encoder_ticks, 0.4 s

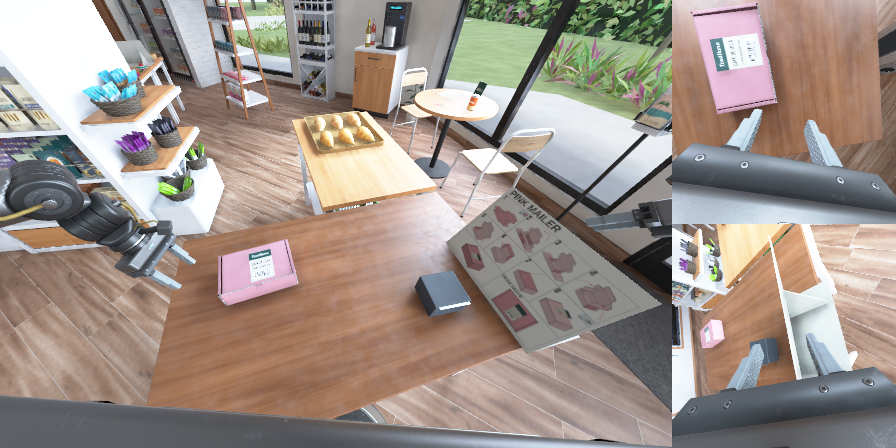R joints 100 56 -133 26 -62 76 -112, 558 -643 310, 39 57 -73, 26 -82 -50, 60. L joints 112 74 -123 116 -64 16 -139, 403 412 233, -1 -34 -94, -100 2 0, 60. Torso joints 839. Base. Camera 129 4 734, 68 4 -73, 6 -100 0
3189,2683,534,2346,1342,2911,774,60,3320,2887,651,3363,1322,2226,468,60,839,0,0,2048

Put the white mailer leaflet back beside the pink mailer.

3098,2677,679,2346,1327,2826,755,40,3320,2887,651,3364,1322,2226,468,60,839,0,0,2048
